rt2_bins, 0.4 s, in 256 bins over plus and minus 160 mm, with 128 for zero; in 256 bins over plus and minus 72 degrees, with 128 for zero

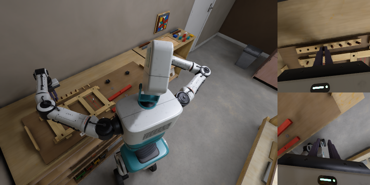R 359 -300 156, 0 0 -100, -43 -90 0, 35. L 560 484 69, 0 0 -100, 30 -95 0, 9. Base. Camera -275 293 984, 54 -36 -76, -45 -89 11

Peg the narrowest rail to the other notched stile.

0 128 128 128 128 128 128 185 97 114 160 128 128 128 255 128 128 128
